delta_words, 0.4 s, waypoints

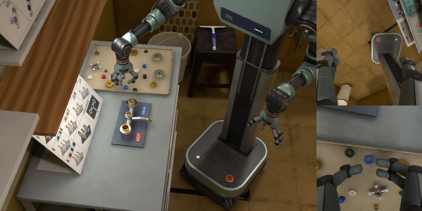R -174 1356 1303, 0 100 0, -100 0 -8, 24, tips 0 -21 130, 12 20 131, -12 20 130. L 452 1322 963, -1 100 2, -72 -2 70, 126, tips 0 75 145, 12 -74 147, -12 -74 147. Base. Camera 2244, 0 76 65, 100 1 0

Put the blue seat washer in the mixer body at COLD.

R right 2 down 32 away 1 close 1t500499500i500500500m500501500 L right 0 B500500500
